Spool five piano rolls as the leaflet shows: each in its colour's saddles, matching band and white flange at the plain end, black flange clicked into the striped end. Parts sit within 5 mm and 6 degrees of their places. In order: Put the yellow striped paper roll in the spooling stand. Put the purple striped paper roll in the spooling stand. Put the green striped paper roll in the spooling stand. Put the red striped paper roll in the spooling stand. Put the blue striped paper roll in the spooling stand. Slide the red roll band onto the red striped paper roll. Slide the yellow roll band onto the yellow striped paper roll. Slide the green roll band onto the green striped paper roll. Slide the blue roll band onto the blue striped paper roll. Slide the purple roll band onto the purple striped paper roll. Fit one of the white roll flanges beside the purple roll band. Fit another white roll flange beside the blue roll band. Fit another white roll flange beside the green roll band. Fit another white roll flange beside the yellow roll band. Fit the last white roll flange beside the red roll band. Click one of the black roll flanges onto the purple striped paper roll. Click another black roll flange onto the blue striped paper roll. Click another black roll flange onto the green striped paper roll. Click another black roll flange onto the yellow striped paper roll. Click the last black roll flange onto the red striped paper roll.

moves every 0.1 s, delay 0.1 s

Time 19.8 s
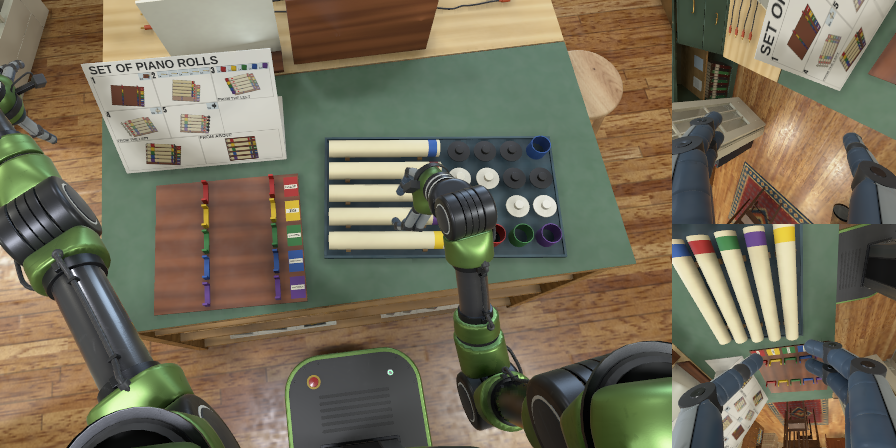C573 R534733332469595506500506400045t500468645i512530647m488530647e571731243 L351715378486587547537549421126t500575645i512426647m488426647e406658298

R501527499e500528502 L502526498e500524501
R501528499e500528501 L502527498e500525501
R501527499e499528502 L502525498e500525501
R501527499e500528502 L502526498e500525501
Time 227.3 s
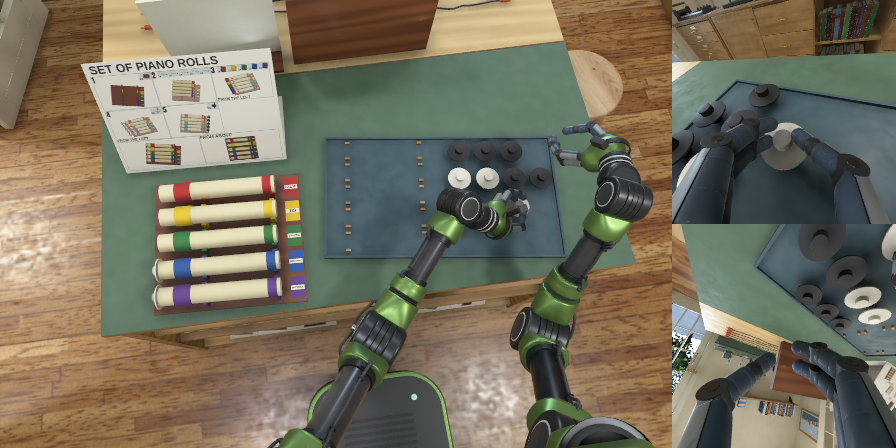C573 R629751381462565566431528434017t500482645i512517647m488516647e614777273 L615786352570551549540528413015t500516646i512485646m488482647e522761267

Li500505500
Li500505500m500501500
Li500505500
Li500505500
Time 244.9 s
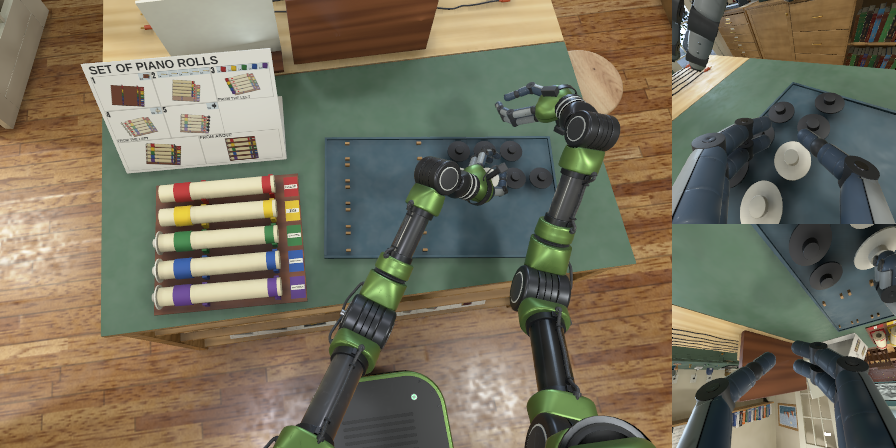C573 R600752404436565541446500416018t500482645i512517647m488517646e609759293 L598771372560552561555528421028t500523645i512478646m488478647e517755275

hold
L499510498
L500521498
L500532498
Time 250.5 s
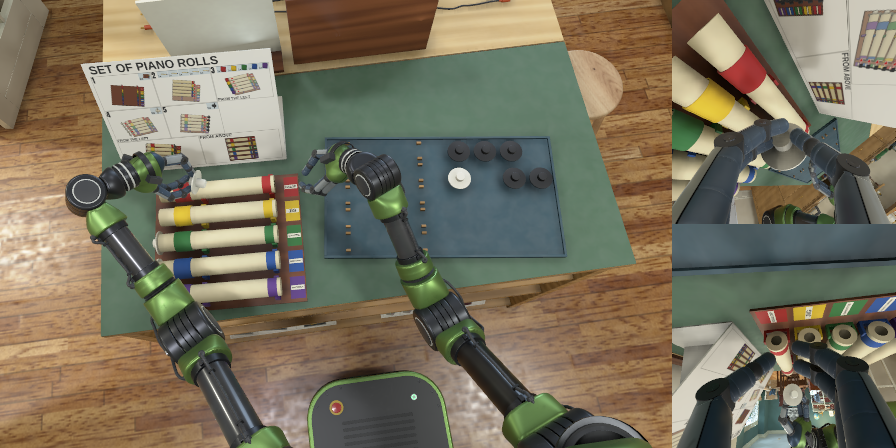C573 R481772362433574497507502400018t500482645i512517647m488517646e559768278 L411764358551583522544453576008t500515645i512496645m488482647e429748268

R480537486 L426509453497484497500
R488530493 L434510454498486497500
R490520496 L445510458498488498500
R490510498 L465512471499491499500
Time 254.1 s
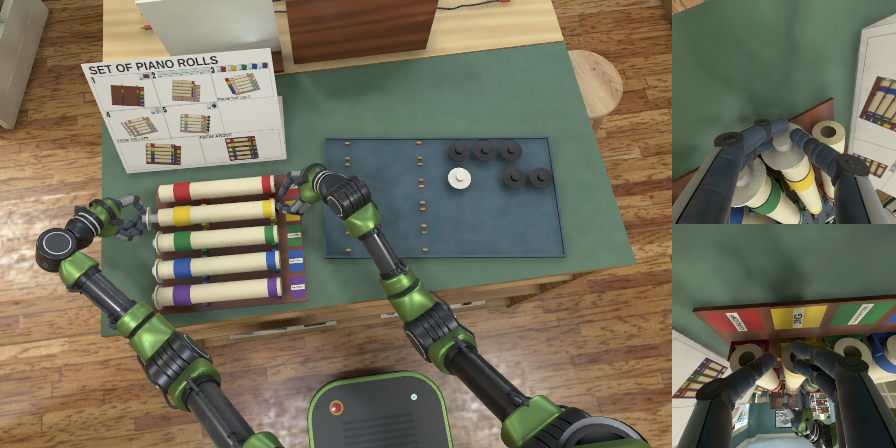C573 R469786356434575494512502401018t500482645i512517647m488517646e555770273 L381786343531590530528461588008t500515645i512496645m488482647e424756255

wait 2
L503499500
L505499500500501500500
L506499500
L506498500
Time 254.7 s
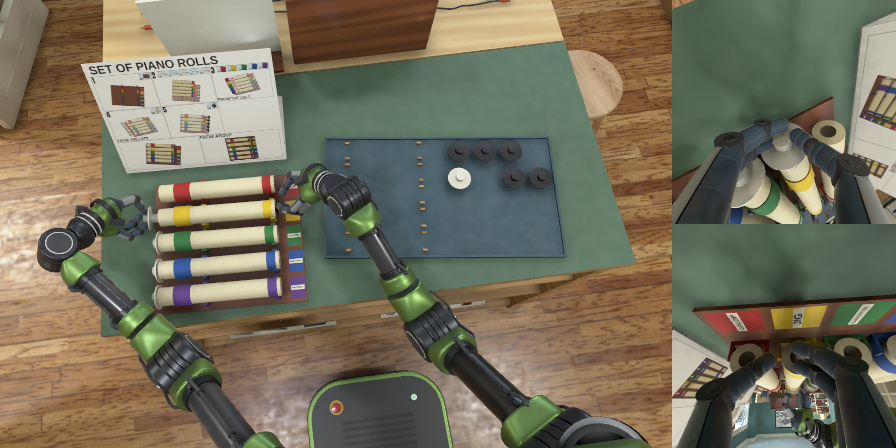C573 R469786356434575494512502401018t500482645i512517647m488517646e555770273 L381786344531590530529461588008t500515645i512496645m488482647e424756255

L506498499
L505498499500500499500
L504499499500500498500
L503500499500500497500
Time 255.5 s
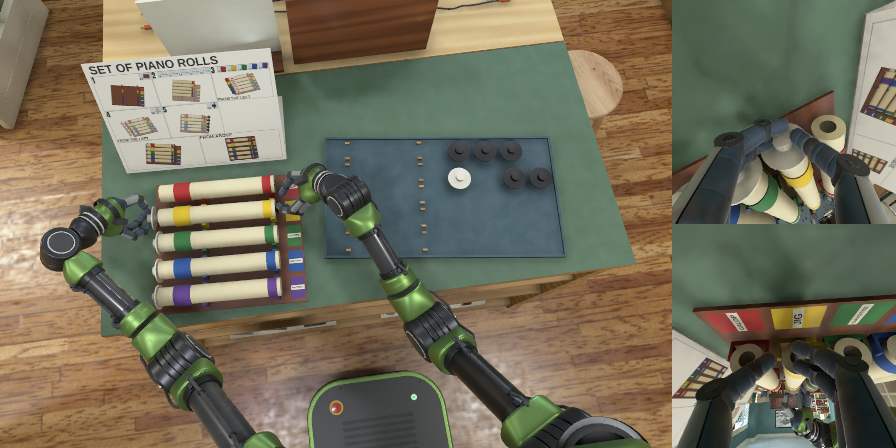C573 R469786356434575494512502401018t500482645i512517647m488517646e555770273 L384786344534589530528460587008t500515645i512496645m488482647e424757255

L502500499500500497500
L503500499500500497500
L503499499500500496500
L504500499500500496500
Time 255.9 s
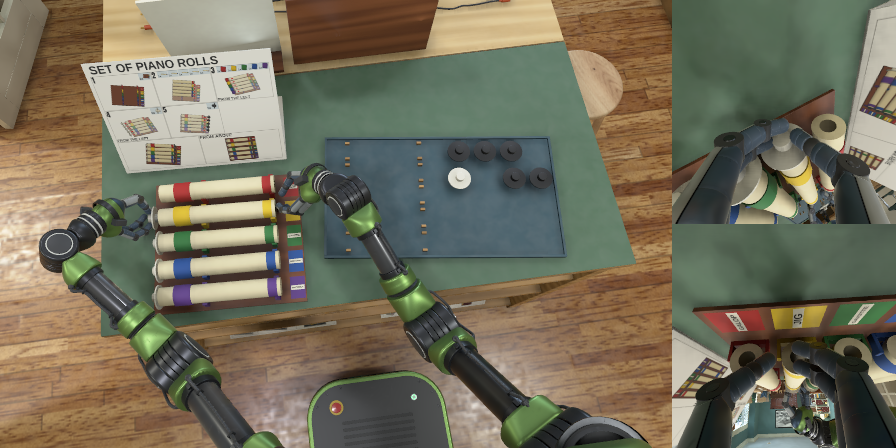C573 R469786356434575494512502401018t500482645i512517647m488517646e555770273 L384787344538588530526459587008t500515645i512496645m488482647e424756255

L504500499501500496500
L504500500501500496500
L504500499501500496500
L505500500500500496500
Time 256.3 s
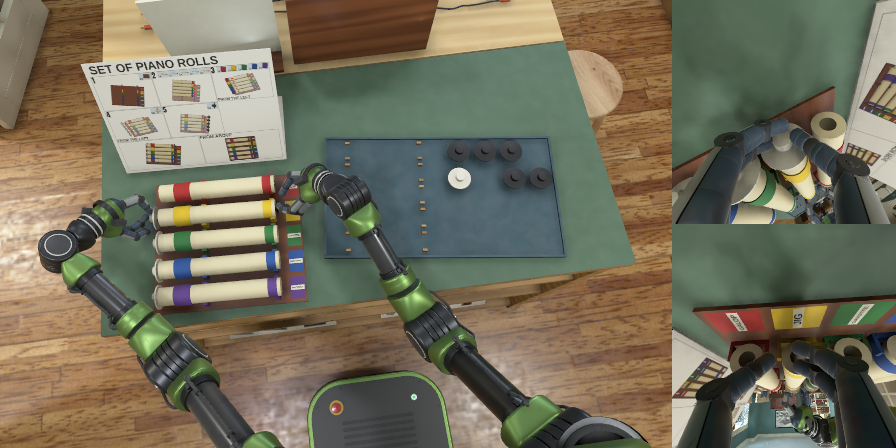C573 R469786356434575494512502401018t500482645i512517647m488517646e555770273 L385787344542586531524457587008t500515645i512496645m488482647e423755255

L506500499
L506499500
L507499499
L506499499
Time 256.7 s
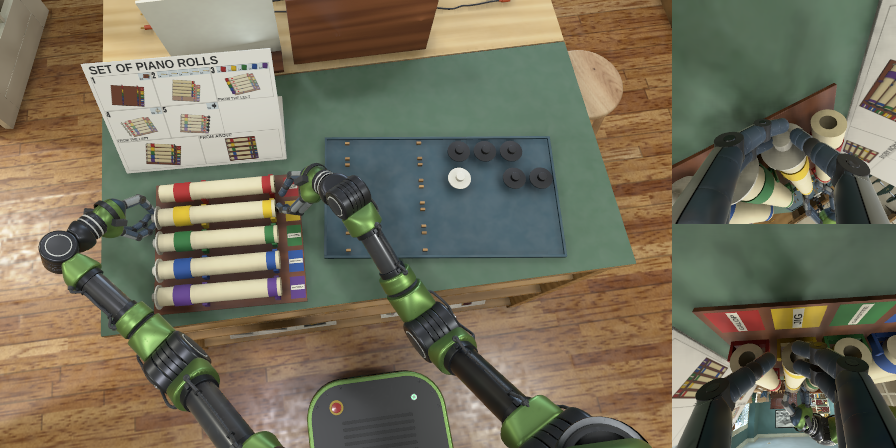C573 R469786356434575494512502401018t500482645i512517647m488517646e555770273 L386788344545584531523456587008t500515645i512496645m488482647e423755255

L505499499
hold
hold
Li500501500m500508498
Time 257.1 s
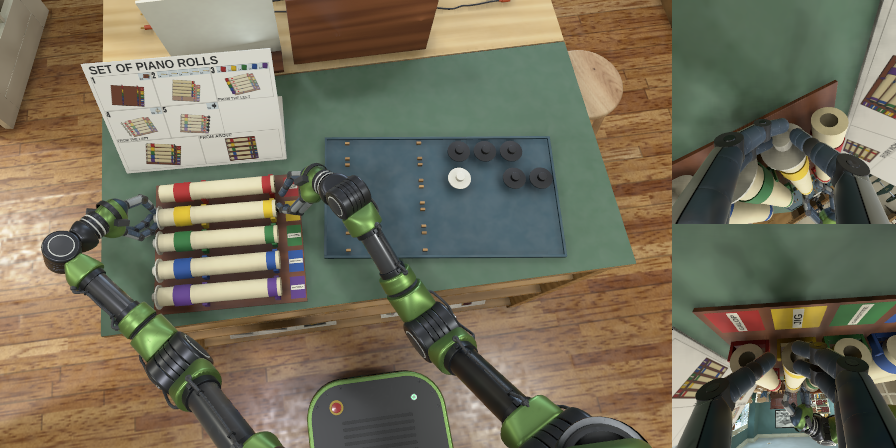C573 R469786356434575494512502401018t500482645i512517647m488517646e555770274 L387788344545584531522456587008t500515645i512496645m488482647e424756255

Lt500495498i500502499m500509497
Lt500494498i500503499m500510497
Lt500496499i500501500m500507498
Rm500500501 Lt500499500i500499501m500502500
Lt500502500i500497501m500499500
Lt500503500i500496500m500498500
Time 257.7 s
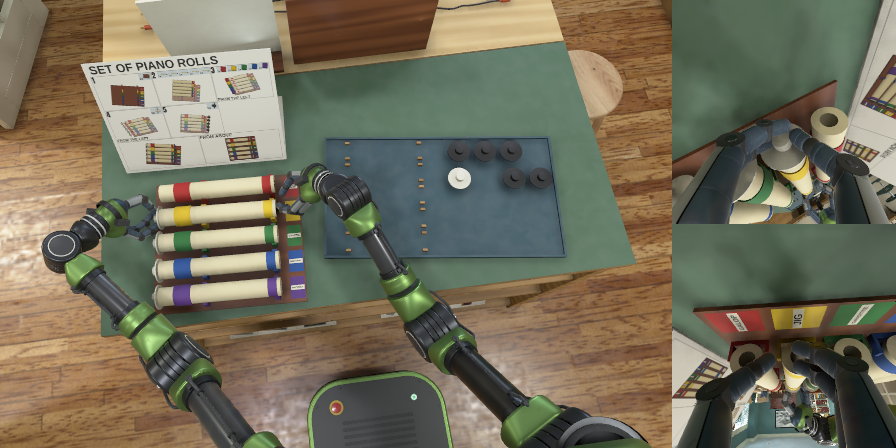C573 R469786356434575494512502401018t500482645i512517647m488517646e555770274 L387788344545584531522456587007t500514645i512498644m488482647e424756255

Lt500505500i500495500m500496499
Lt500507501i500491501m500495500
Lt500510501i500485501m500495500
Lt500511501i500486501m500499500
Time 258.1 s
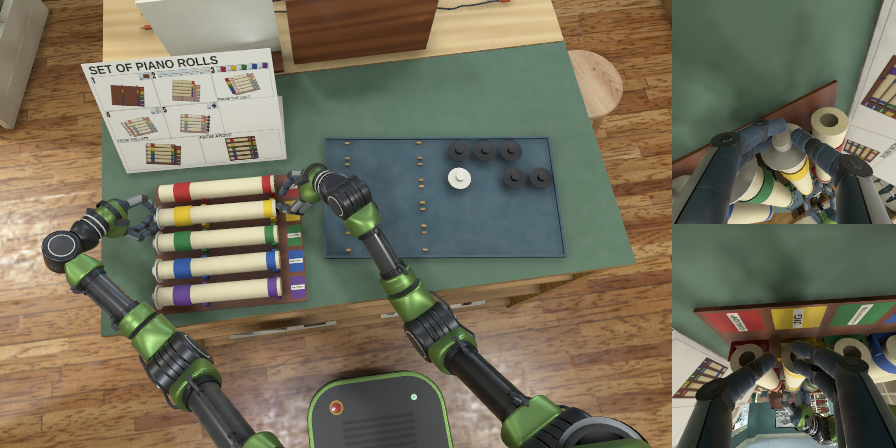C573 R469786356434575494512502401017t500482645i512517647m488516647e555770274 L387788344545584531522456587014t500517644i512493645m488478647e424756255

Lt500511502i500490501m500502500
Lt500509502m500502500
R502498499 L501496500t500508502
R508492500 L495489499
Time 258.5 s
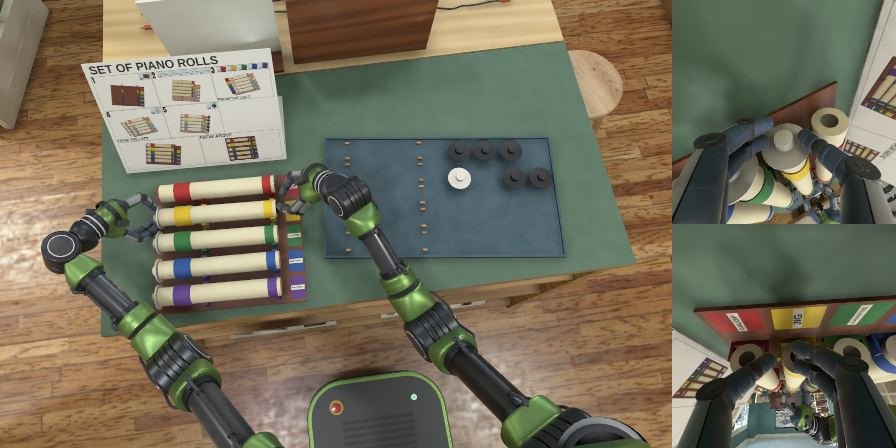C573 R469785356434575494512502401018t500482645i512517647m488517647e555770274 L387788344545584531522456587028t500524645i512480646m488478647e424756255

R516482503 L490478500i500499500
R525465510501502500500m500500499 L493460503501502501500t500499500
R533455520502505500500 L506448512501504502500t500494499
R545459534503508499500 L529450527502508504500t500493499
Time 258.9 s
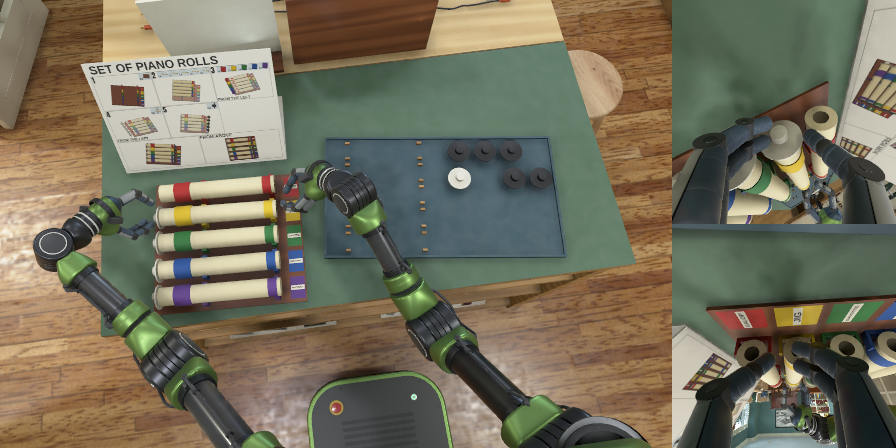C573 R474779358434575495511503401018t500482645i512517647m488517647e557770276 L384780345545584531523456587034t500529646i512479646m488478647e421751257

R556469545504512499500 L550461539502512505500
R564479552505514499500 L565472546503515506500
R568484554505515499500 L573477548504516506500
R571485552506515500500 L577482545505517506500
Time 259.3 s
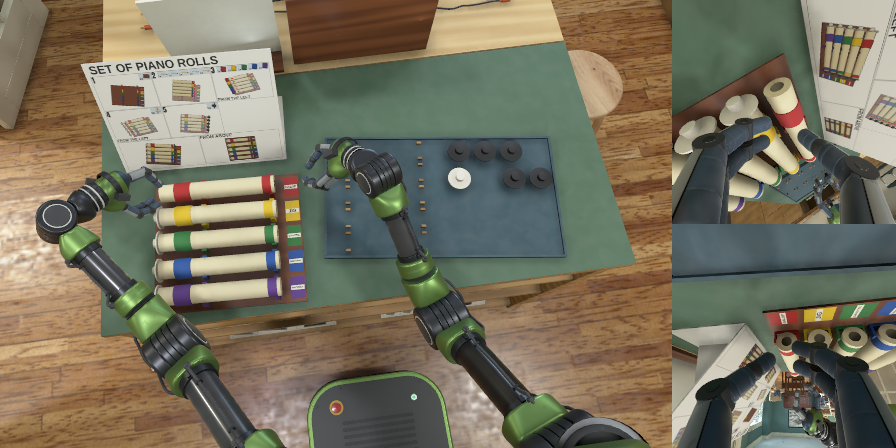C573 R488770370434575504500506400018t500482645i512517647m488517646e561767280 L396769355544586527534456583028t500523645i512478646m488478647e425747264

R572486550506516500500 L580485542506518506500
R574487548507516501500 L582487538507518506500
R574487547508516501500 L584488535507518506500
R575487547508515501500 L586491532508519506500
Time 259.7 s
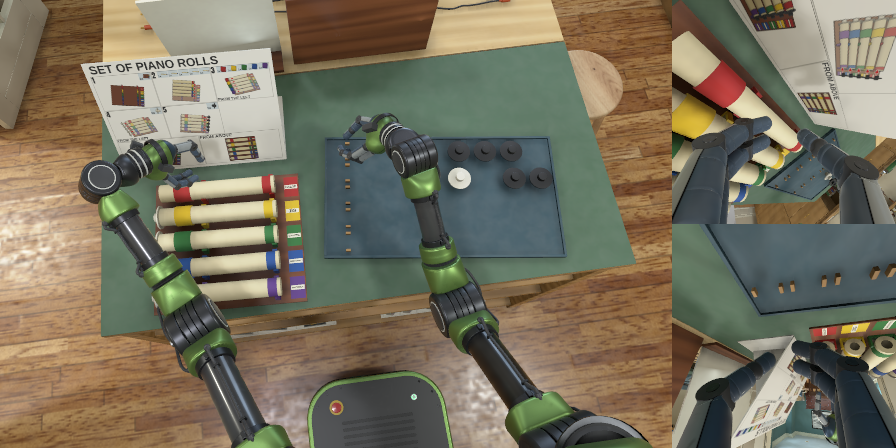C573 R510766387436574520484512402018t500482645i512517647m488517646e569766286 L421764369543587524552454572028t500523645i512478646m488478647e435745274

R575486547509515501500 L587493529509519506500
R575485547510515501500 L588495526510520506500
R575485546510515501500 L589497524512520507500
R575484545511515501500 L590498521513520507500
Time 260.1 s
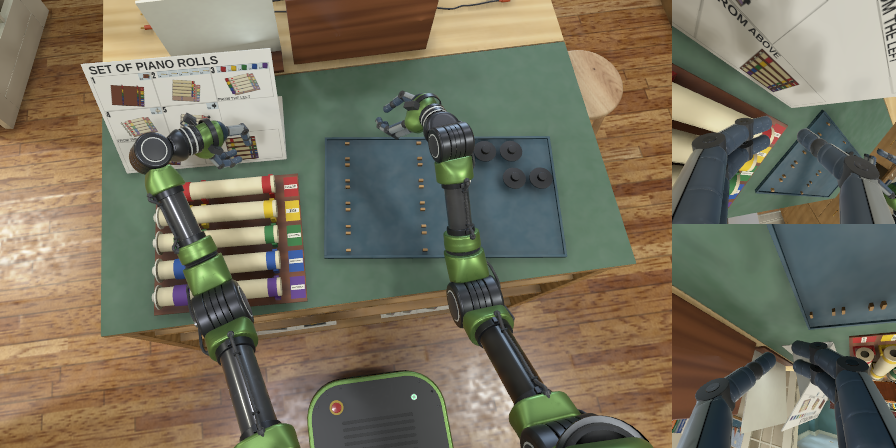C573 R534762403440571537468521408018t500482645i512517647m488517646e578764290 L448762379542588523569453555028t500523645i512478646m488478647e447745281

R573483543510515502500 L590499519515521508500
R567484538510514502500 L590500517517521508500
R557486532508512503500 L590501516519522509500
R544489523507509503500 L590502515522523510500
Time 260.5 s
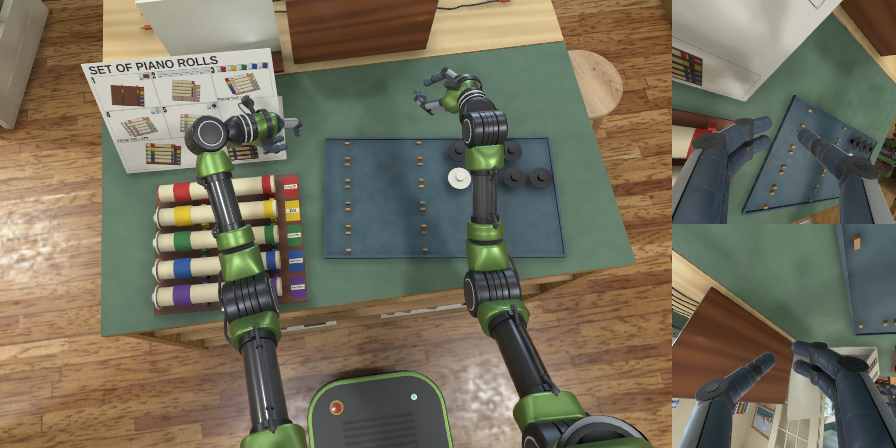C573 R557757418446565553453529417018t500482645i512517647m488517646e586760294 L476762387540588527583453530028t500523645i512478646m488478647e461746285

R530492515505506502500 L590501514526524511500
R518495507 L590501513530524512500
L590500511533525513500
R503498500 L590500509536526513500
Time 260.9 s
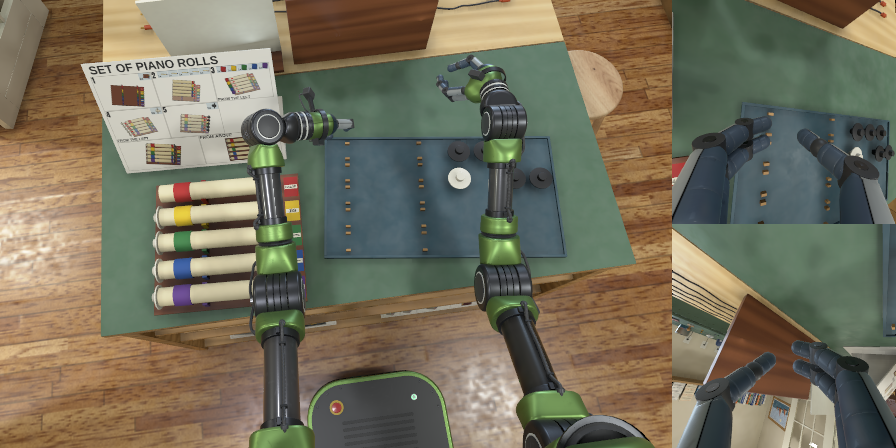C573 R569754424448560561446533422018t500482645i512517647m488517646e590758296 L505763392538583540592461496028t500523645i512478646m488478647e475747287

L587499506537526513500
L579499502535525511500
L568500498531521509500
L551501495523517506500
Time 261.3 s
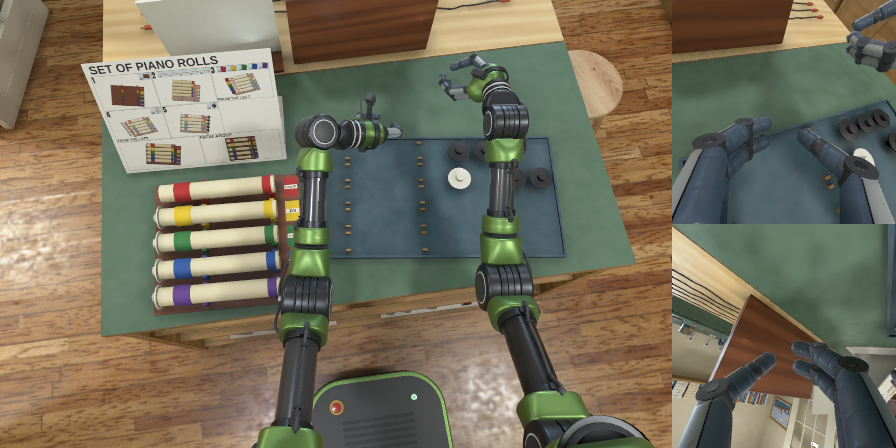C573 R570754425449560562446533423018t500482645i512517647m488517646e590758296 L532763396541569560589483458028t500523645i512478646m488478647e488749286

L535501494516511503500
L519499496509507501500
hold
hold
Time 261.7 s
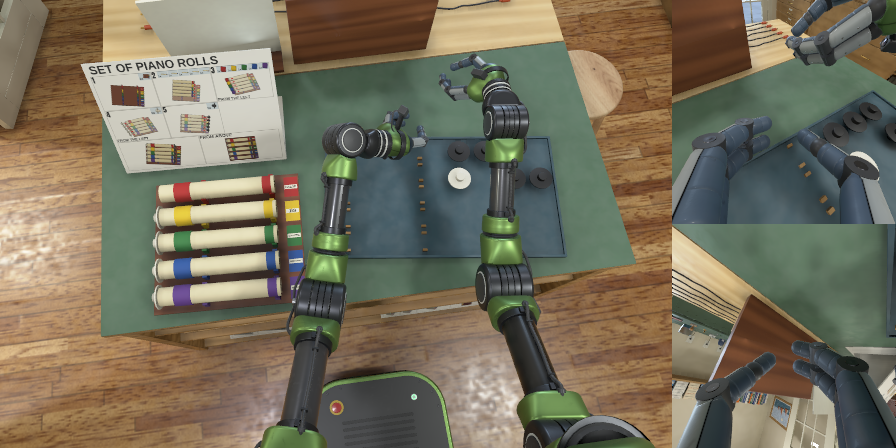C573 R570754425449560562446533423018t500482645i512517647m488517646e590758296 L546763395547558567582499443028t500523645i512478646m488478647e494752284

L500499498
hold
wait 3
R498499498 L498499498
L497500498
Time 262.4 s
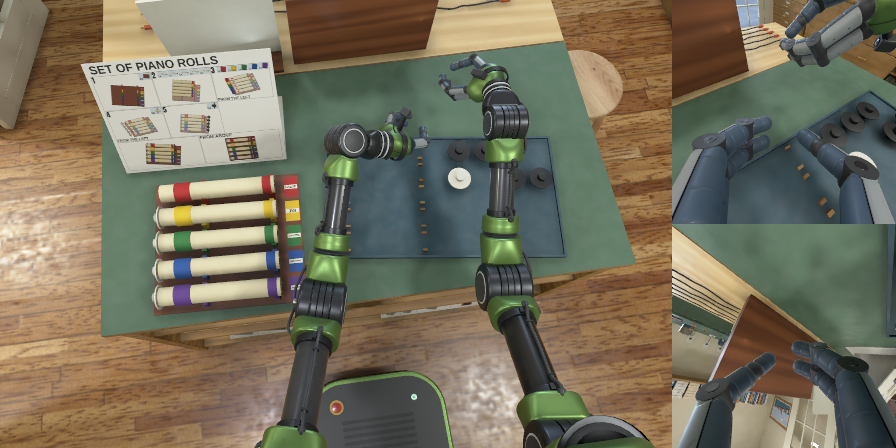C573 R570754425449560562446533423018t500482645i512517647m488517646e590758296 L547763395548557567582499442028t500523645i512478646m488478647e494752284

hold
hold
hold
hold
B499503497
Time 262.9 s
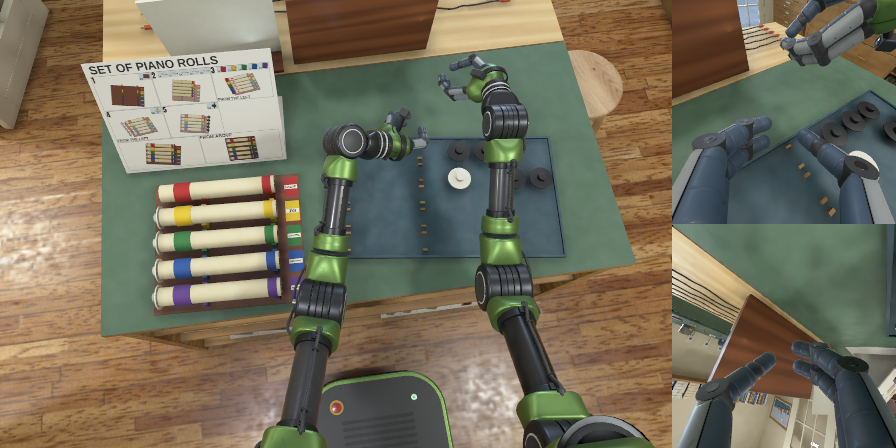C573 R569754424449560562446533423018t500482645i512517647m488517646e590758296 L547763395548557567582499442028t500523645i512478646m488478647e494752284

B494513485
R498498498 B487527469
B482539456
B480547449
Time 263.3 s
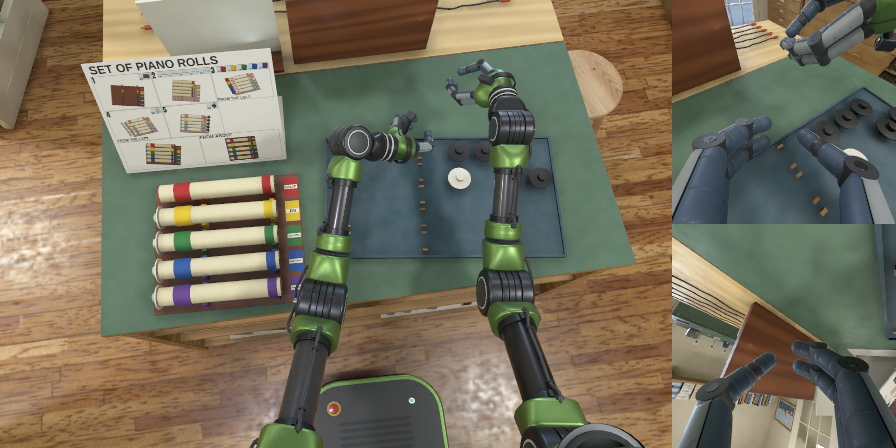C573 R578755418453560565441533426018t500482645i512517647m488517646e589759285 L553764390552558563578499437028t500523645i512478646m488478647e492752281

B479549447
B481544451
B485534461
B491520476
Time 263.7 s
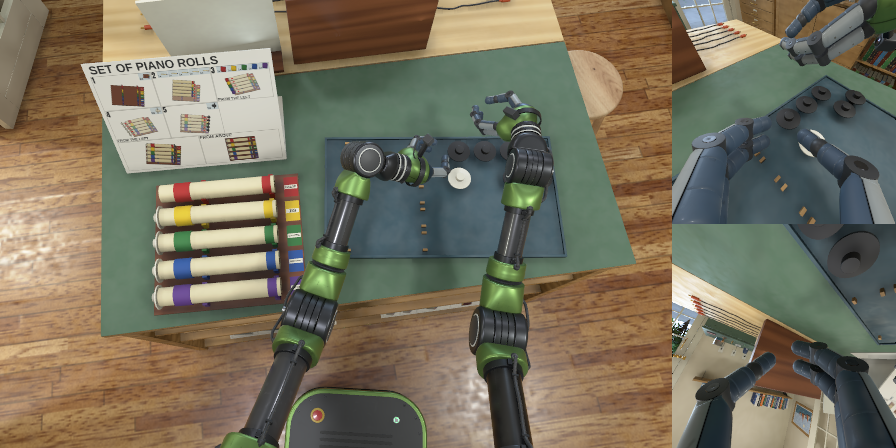C573 R589753400462560571432534435018t500482645i512517647m488517646e585758270 L561763375560557556568499427028t500523645i512478646m488478647e488752278

R503501500500500501500
hold
hold
hold
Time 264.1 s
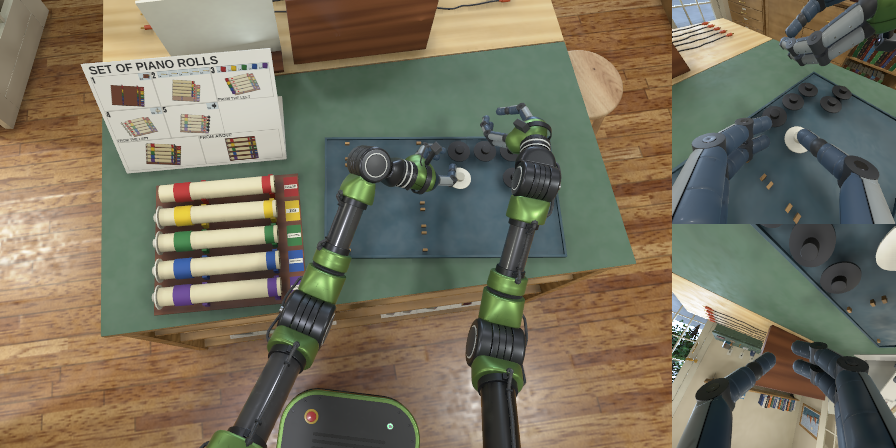C573 R594754395465560572429533438018t500482645i512517647m488517646e583758265 L565763372562557553565499424028t500523645i512478646m488478647e487752277

hold
R497497498
hold
hold
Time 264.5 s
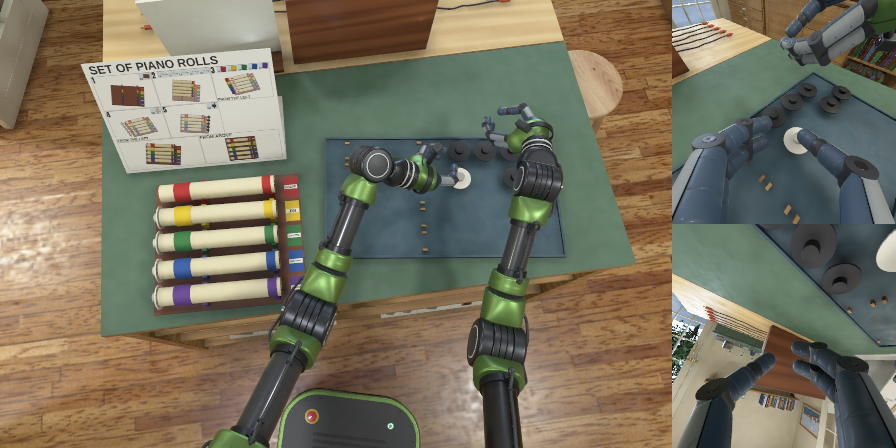C573 R594754395465559572429533438018t500482645i512517647m488517646e583758265 L565763371562557553565499424028t500523645i512478646m488478647e487752277

hold
hold
hold
hold
hold
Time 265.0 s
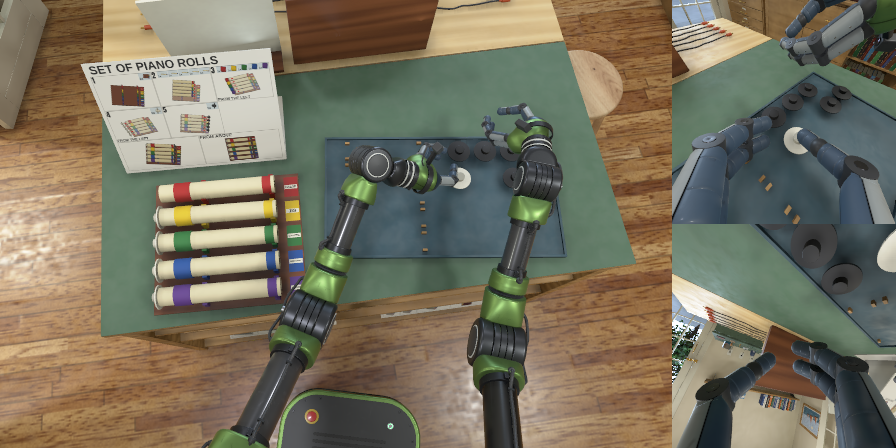C573 R594754395465559572429533438018t500482645i512517647m488517646e583758265 L565763372562557553565499424028t500523645i512478646m488478647e487752277

L508504499504499503500
L518510499508497506500
L530516497513496509500
L536519496517495512500
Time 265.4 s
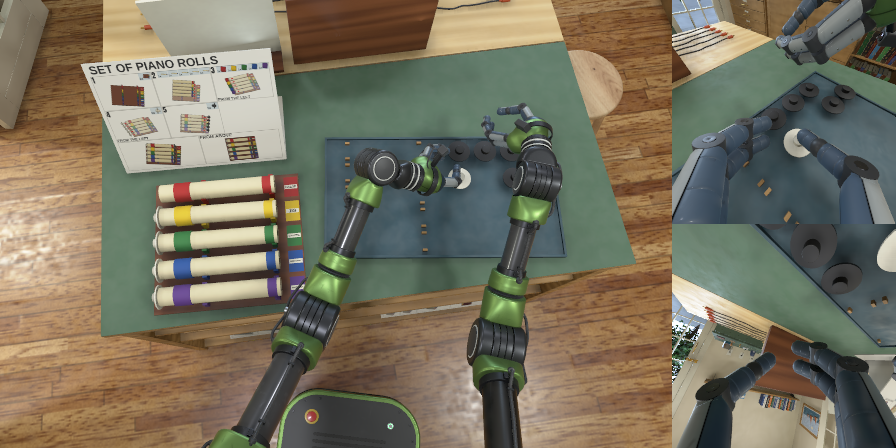C573 R594754395465560572429533438018t500482645i512517647m488517646e583758265 L568765372559557557566505425028t500523645i512478646m488478647e489752276

L534517495517496511500
L527512495515497509500
L516506496
hold
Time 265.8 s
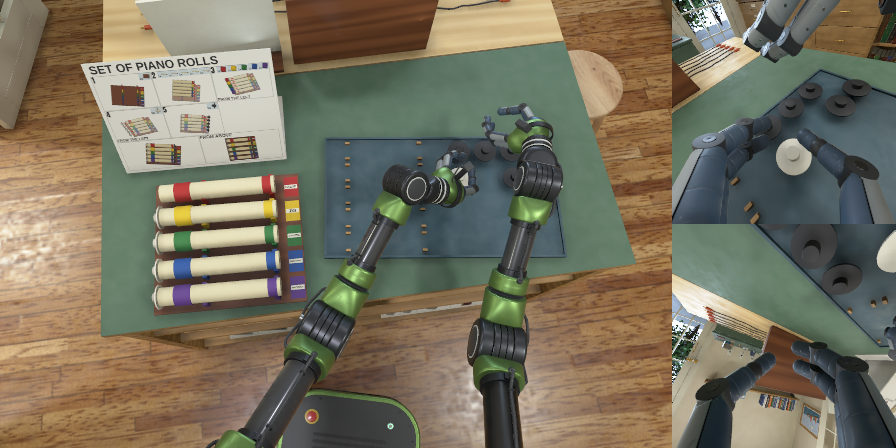C573 R594754395465559572429533438018t500482645i512517647m488517646e583758265 L579770371551553568568525431028t500523645i512478646m488478647e496754272

hold
hold
hold
hold
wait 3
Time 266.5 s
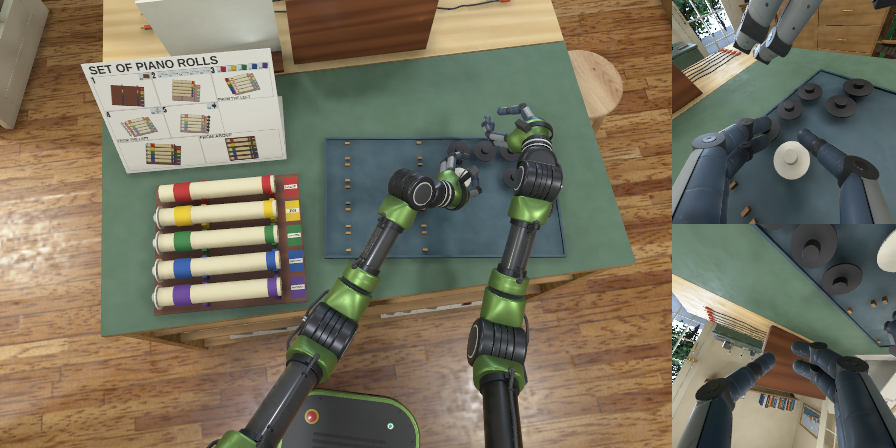C573 R594754395465560572429533438018t500482645i512517647m488517646e583758265 L580771371550551570568528432028t500523645i512478646m488478647e497754270

L500510499
L500522499501499500500
L500533499
L500536499
L499532499500500500500
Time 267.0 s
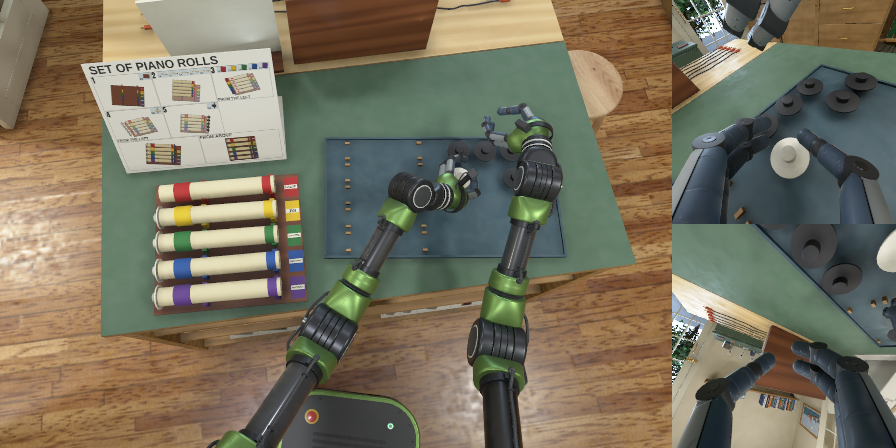C573 R594754395465560572429533438018t500482645i512517647m488517646e583758265 L580776371549551570568528432028t500523645i512478646m488478647e497755270

L499524499t500496500i500504500m500505500
L499515499t500495500
Li500504500m500505500
Lt500495500i500504500m500506500
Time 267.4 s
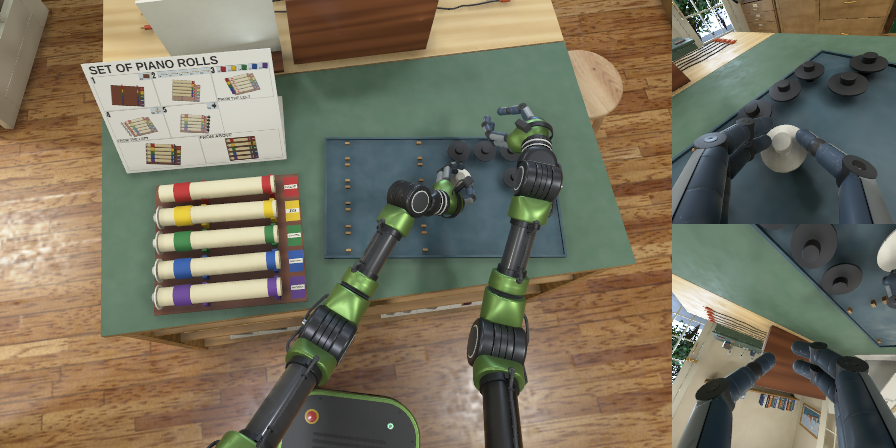C573 R594754395465560572429533438018t500482645i512517647m488517646e583758265 L580786371549551570568528432023t500520645i512481646m488481647e497756269

Lt500495500i500504500
Li500504500m500501499
Lt500501500i500504500m500501499
Lt500501500i500504500
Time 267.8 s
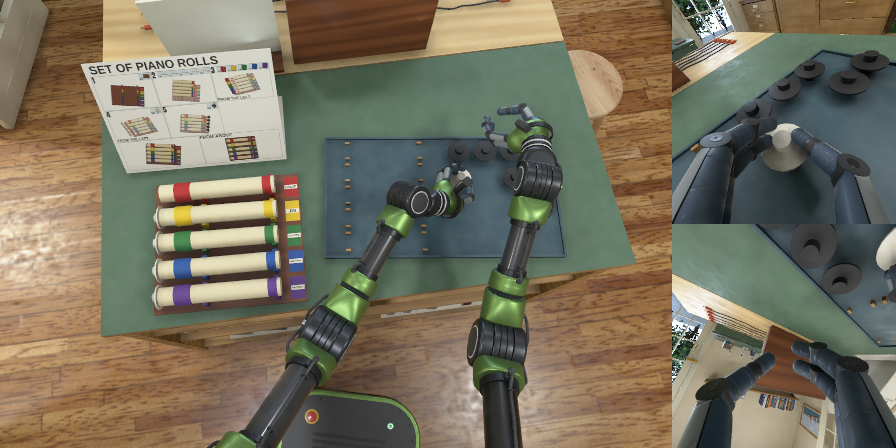C573 R594754395465560572429533438018t500482645i512517647m488517646e583758265 L580786371549551571568528432015t500516646i512485646m488482648e497756269

Li500504500
Li500504500
Li500505500
hold
Li500505500
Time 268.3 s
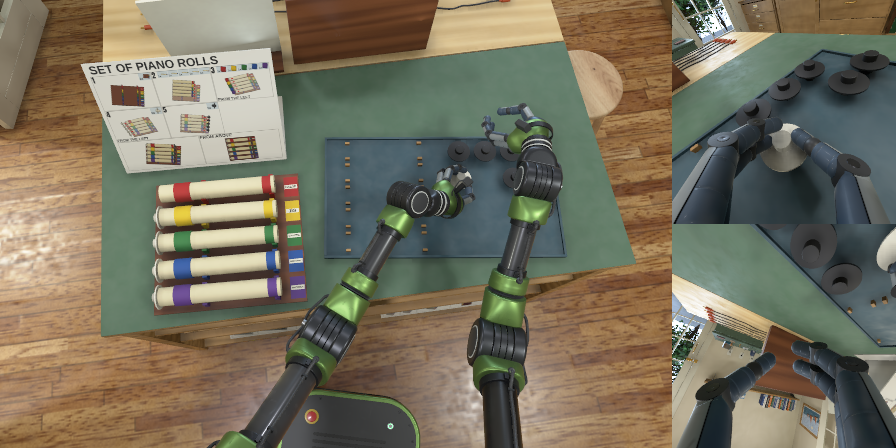C573 R594754395465560572429533438018t500482645i512517647m488517646e583758265 L580786371549551571568528432013t500516645i512490646m488481647e497756269

Lt500498499i500501499m500503499
Lt500493498i500503498m500507498
Lt500489495i500506496m500511496
L498498498t500488495i500507497m500512496
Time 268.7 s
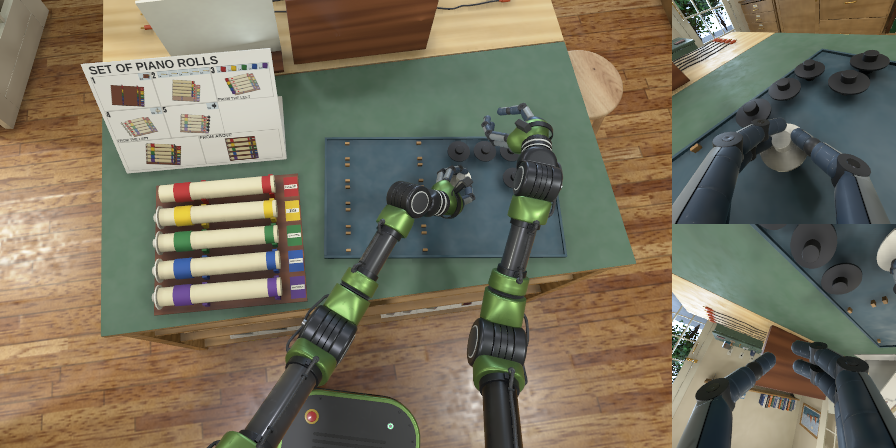C573 R594754395465559572429533438018t500482645i512517647m488517646e583758265 L580786371549551571568528432009t500515645i512495645m488481647e497756269

L498489498t500490496m500513496
L498475499t500494498i500501500m500512496
L495455501498499499500t500498500i500497502m500509497
L488441503494497498500t500499500i500495502m500508497
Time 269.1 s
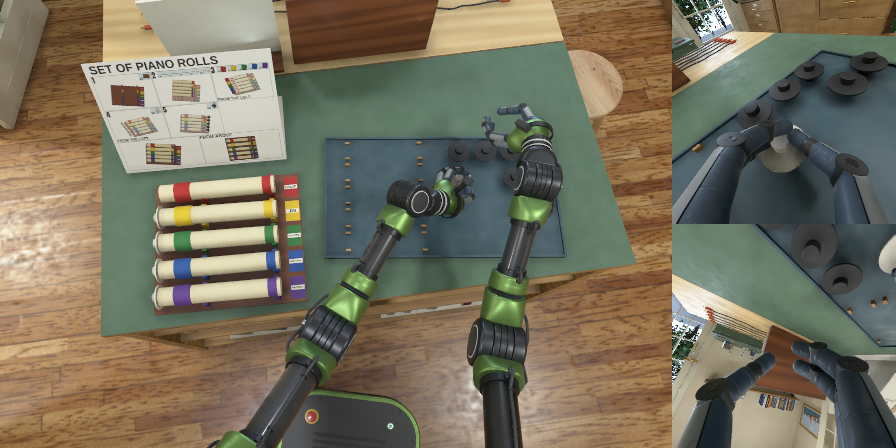C573 R594754395465560572429533438018t500482645i512517647m488517646e583758265 L580784371549551570568528432005t500512644i512500643m488481647e497756269

L467444508484492495500
L444456513473487492500i500498501
L425472515465483490500t500496499m500507498
L416482514462481490500t500494498i500501500m500508498
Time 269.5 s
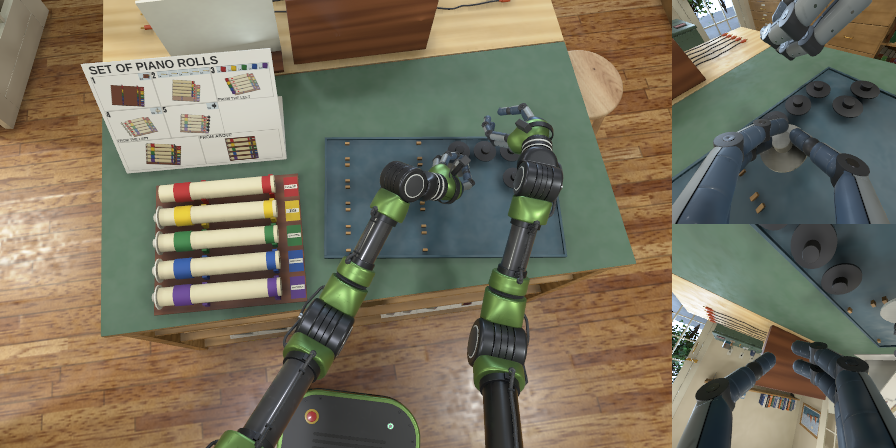C573 R594754395465559572429533438018t500482645i512517647m488517646e583758265 L569766374546561564575511435009t500515645i512496645m488482646e491752275

L413491510462480491500t500493498i500503499
R497499499 L412495507463479493500t500492497i500503498m500510497
R488500499500498499500 L411499504464478494500t500491496i500504498m500511496
R475502500499496498500 L411500502465477495500t500493497i500501499
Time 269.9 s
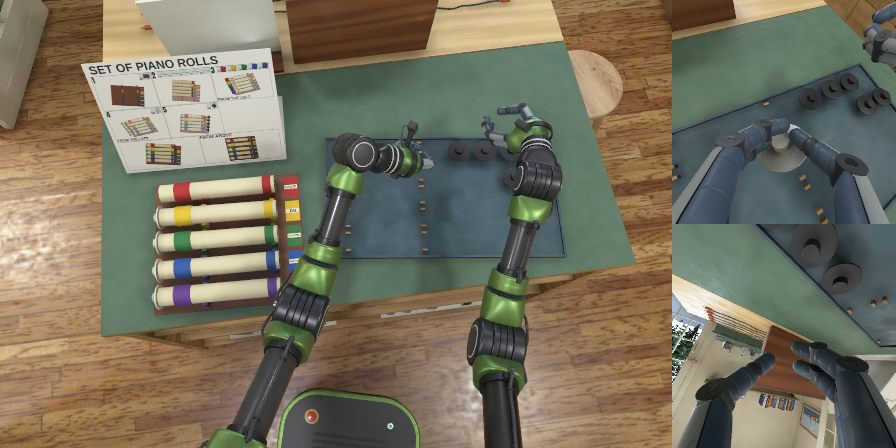C573 R594754395465560572429533438018t500482645i512517647m488517646e583758265 L546764377541578547586483452007t500514645i512498644m488482647e482749280

R456505501499493497500 L411501501467476495500t500495498m500510497
R438508502499491497500 L411501501469475496500t500499500i500496502m500508498
R425510501498489497500 L411500500471473496500
R417511499498488497500 L410499500473473495500
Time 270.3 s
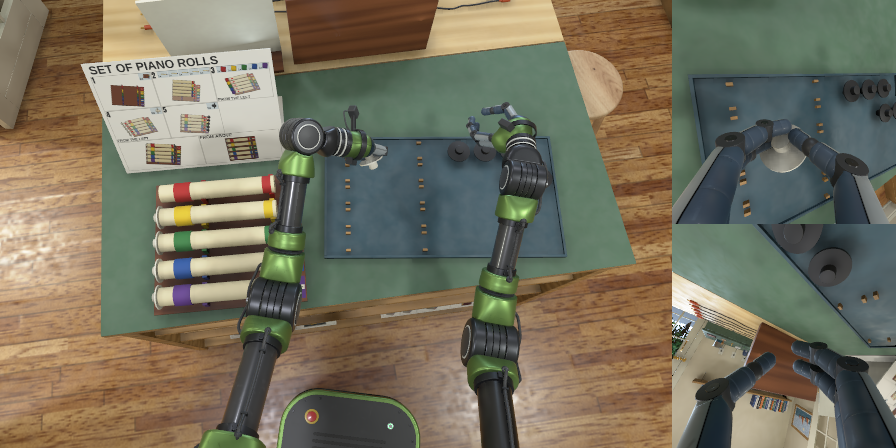C573 R580756396461561569434534433018t500482645i512517647m488517646e577759265 L514765378536590523593465490007t500514645i512498644m488482647e465748285

R414511496498488497500 L411497499475472494500t500496499m500507498
R413511493499487497500 L411496499477473494500
R413511490499487497500 L411494498480473493500
R414511488499487497500 L411494498482474493500
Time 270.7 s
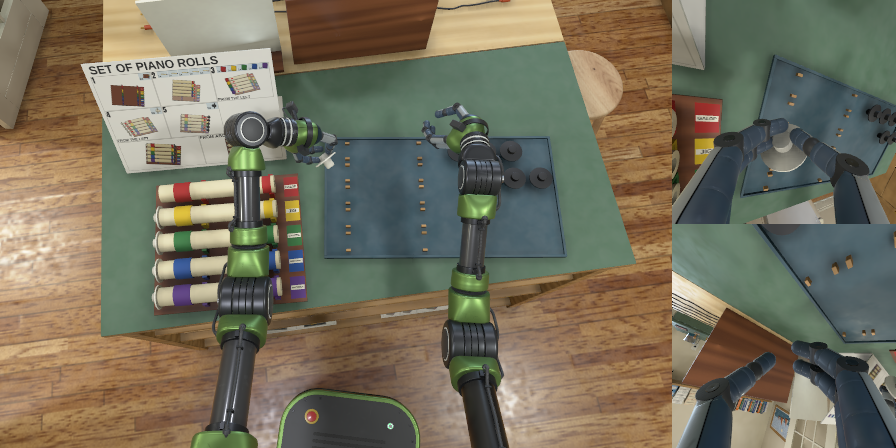C573 R556759395456564563444535425018t500482645i512517647m488517646e569760265 L489765378537592510589462524009t500515645i512496645m488482647e455747286

R414511485499487497500 L411494497485475493500
R415510483499487497500 L411494496487476493500
R416510480499487497500 L412495493489477493500
R416510478500487496500 L412496491490478494500
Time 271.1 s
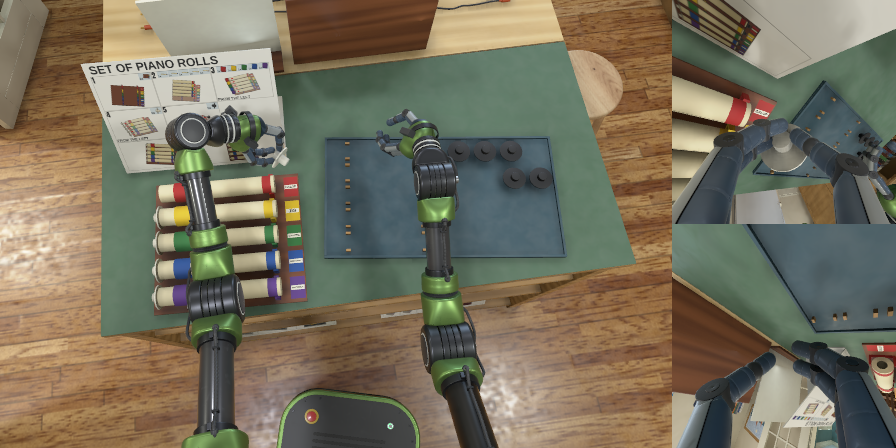C573 R528763391450566555456536417018t500482645i512517647m488517646e558761264 L461763377543590504575462554009t500515645i512496645m488482647e440746284

R417510475500487496500 L413497488492479494500
R418510472500487495500 L413499486493479495500
R419511469499487495500 L414501483494480495500
R422512467499487495500 L414503480494481496500
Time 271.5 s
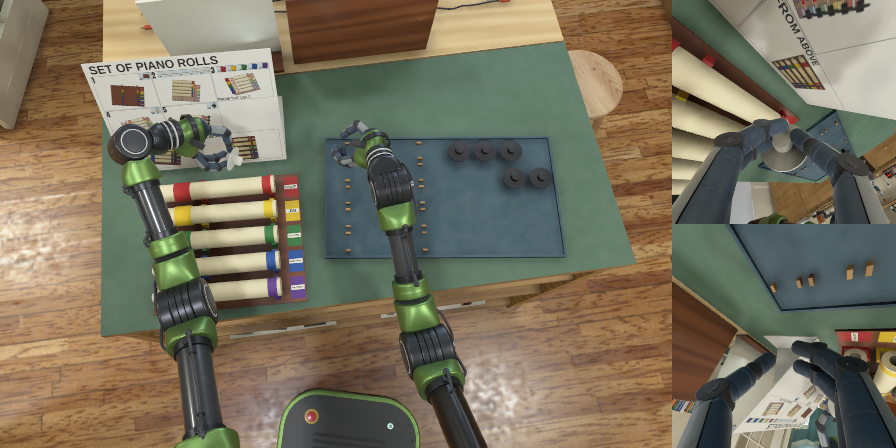C573 R498767383445570547472537412018t500482645i512517647m488517646e545761261 L429763374548587507554464576009t500515645i512496645m488482647e423745279

R429516468500489496500 L415505476495482497500
R440522472500490497500 L416507473495482497500
R458531480 L418508470496483497500
R475536488 L421509468496484498500
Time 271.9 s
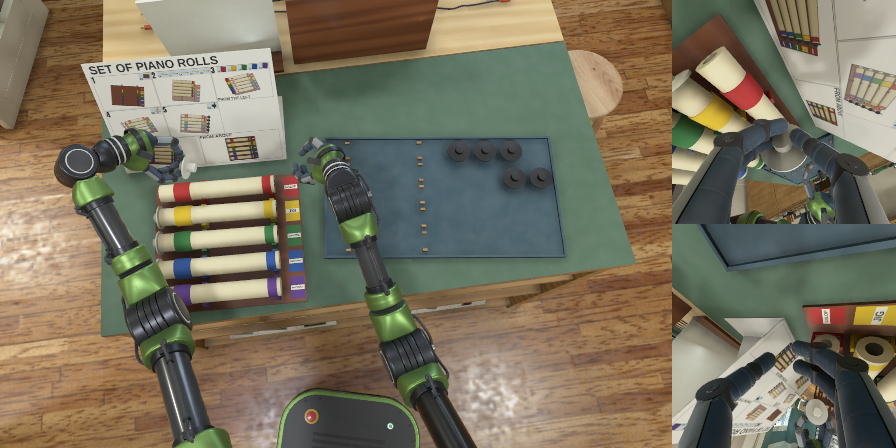C573 R478772374444572540483538409018t500482645i512517647m488517646e539762259 L405764368550586511539466586009t500515645i512496645m488482647e413744275

R486532493 L429510468497486498500
R489523496 L441511471497488499500
R490512497 L462513479498491500500
R490505497 L482514488
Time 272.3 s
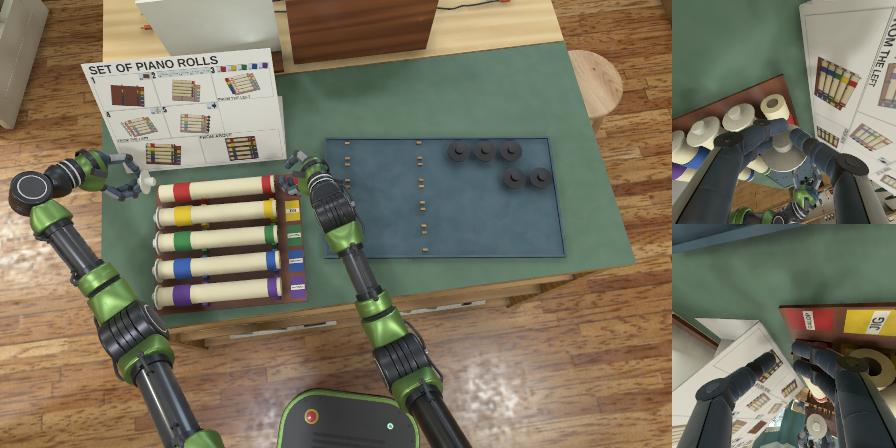C573 R470782372443573538486538408018t500482645i512517647m488517646e536763256 L381768359551585516523469592009t500515645i512496645m488482647e403743268

R493500498 L495511495
hold
hold
hold
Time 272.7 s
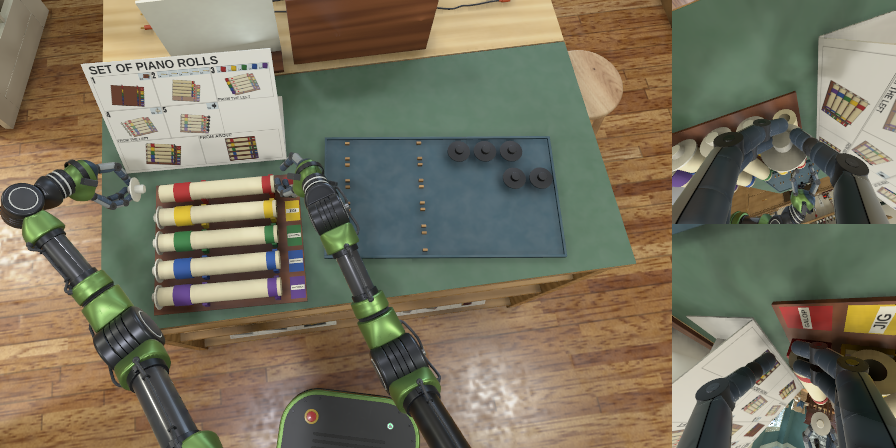C573 R468784371443573538486538408018t500482645i512517647m488517646e535762256 L376772357550585517519470594009t500515645i512496645m488482647e402745266

hold
Rm500500501
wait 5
R502499499 L503498498
R503500499m500501500 L504498498
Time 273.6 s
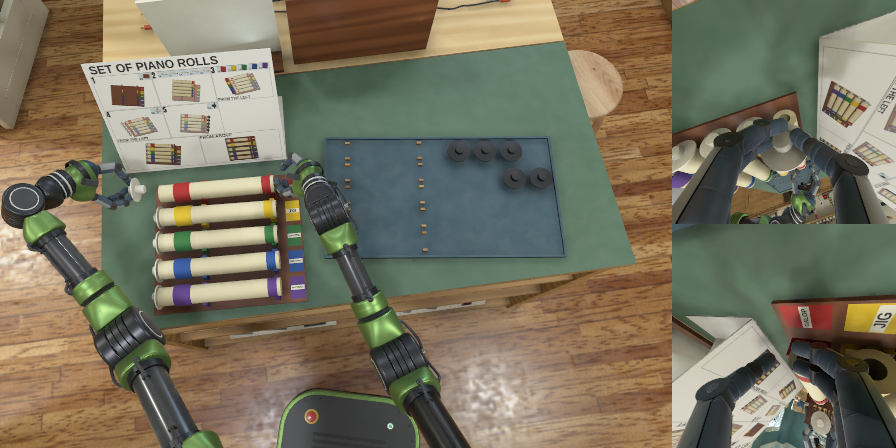C573 R468784371443573538486538408017t500482645i512517647m488516647e535762256 L376772357550585517519470594009t500515645i512496645m488482647e402745266

hold
hold
hold
L501499499
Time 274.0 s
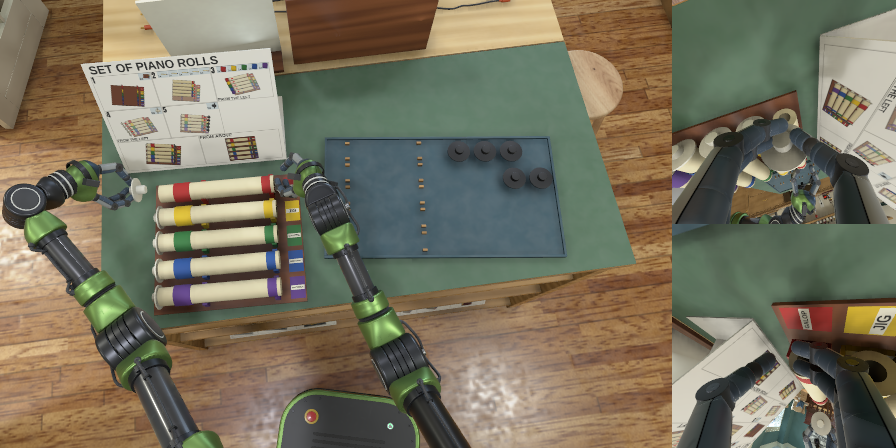C573 R468784371443573538486538408018t500482645i512517647m488517647e535763256 L377772356550585517519470594009t500515645i512496645m488482647e402746266

L502506500500500504500
L503515502500500508500
L504526504499500513500
L504532505498500516500
L504530505498500515500
